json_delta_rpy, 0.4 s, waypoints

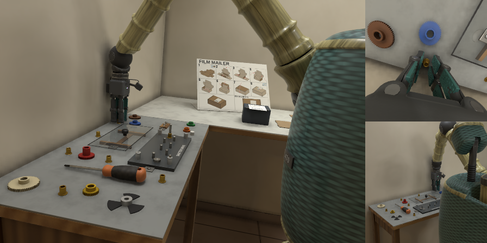R 728 -412 25, 0 0 -100, 4 100 0, 22. Base. Camera 405 589 293, 7 -97 -25, -99 -9 9

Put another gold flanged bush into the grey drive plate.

{"arm": {"position": {"x": -0.3, "y": 0.0, "z": 0.0}, "rotation": {"roll": -0.1, "pitch": 0.0, "yaw": 0.0}, "grip": 0.01}}
